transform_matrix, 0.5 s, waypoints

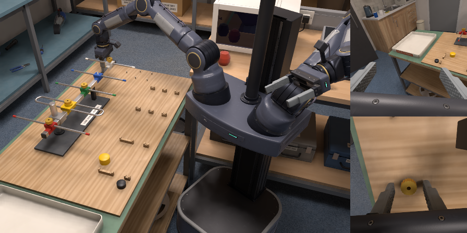R 147 -770 36, 0 1 -100, 91 41 0, 48. L 294 254 422, 84 -44 -31, -52 -81 -27, 110. Base. Camera 1077 577 972, -58 -53 -62, -68 73 1
right matrix: -0.413 0.911 0.000 0.147 0.911 0.413 0.005 -0.770 0.005 0.002 -1.000 0.036; gripper: 0.048
left matrix: 0.133 -0.520 0.843 0.294 -0.386 -0.811 -0.439 0.254 0.913 -0.267 -0.309 0.422; gripper: 0.110
base: 0.000 0.000 0.000

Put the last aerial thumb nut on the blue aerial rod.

right matrix: -0.400 0.917 -0.002 0.147 0.916 0.400 0.008 -0.770 0.008 0.002 -1.000 0.032; gripper: 0.000
left matrix: 0.134 -0.521 0.843 0.294 -0.385 -0.811 -0.440 0.255 0.913 -0.266 -0.309 0.422
